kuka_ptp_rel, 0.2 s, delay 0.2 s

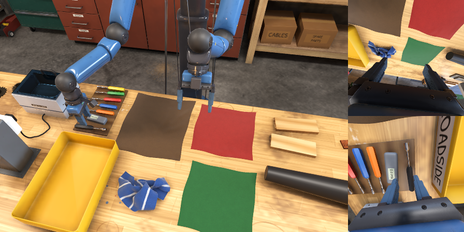R joints 20 30 64 0 -94 68, 579 -402 947, -1 0 -100, 100 3 -1, 40. L joints -16 25 105 -7 -103 13, 616 87 1141, 46 0 -89, 0 100 0, 94. Torso joints 817. Camera 1181 131 1799, -61 -13 -78, -16 99 -4

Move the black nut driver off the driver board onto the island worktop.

R: PTP_REL {A1 -0.03, A2 0.12, A3 -0.26, A4 -0.01, A5 0.11, A6 0.03}
L: PTP_REL {A1 0.03, A2 0.05, A3 -0.16, A4 0.03, A5 0.08, A6 -0.01}
